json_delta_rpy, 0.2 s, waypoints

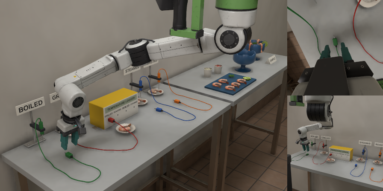R 812 384 68, 26 -4 -97, -15 -99 0, 38. Base. Camera -82 1162 759, 52 -76 -39, -82 -57 -1

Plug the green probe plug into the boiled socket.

{"arm": {"position": {"x": 0.1, "y": 0.9, "z": -0.3}, "rotation": {"roll": 0.2, "pitch": -0.1, "yaw": 0.1}}, "base": {"forward": -0.1, "left": 0.0, "turn_left": 0.0}}
